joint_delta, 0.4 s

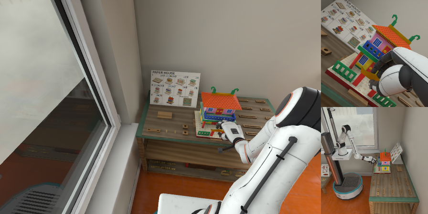R joints 35 35 130 -29 -62 27, 604 -177 842, 45 2 -89, 89 9 45, 19, tips 23 64 174, 30 106 178, 6 102 178, -14 57 94, -30 55 85. Torso joints 545. Base. Camera 23 164 1615, 71 8 -70, 11 -99 0

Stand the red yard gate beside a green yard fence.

R533395530367575583499t500500500i500500500m500500500l500500500 B500500500
